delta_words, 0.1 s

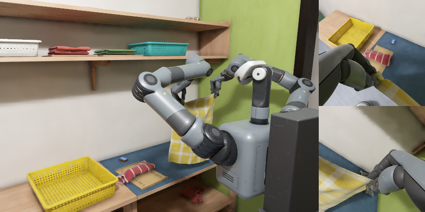R 323 211 1334, -9 98 16, -51 -18 84, 0, tips 15 42 124, 24 52 125, 6 51 126, -13 48 121. L 111 216 1181, 23 90 38, 96 -28 9, 0, tips 17 -39 125, 24 -51 125, 6 -50 126, -13 -47 121. Base. Camera 663, 0 20 98, 100 2 0

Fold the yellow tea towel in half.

R right 16 down 14 near 7 tipaway 0t504519493i499488496m500494497r499500500 L right 17 down 14 near 7 tipaway 0t502479492i499512495m500507496r499500500 B500500500
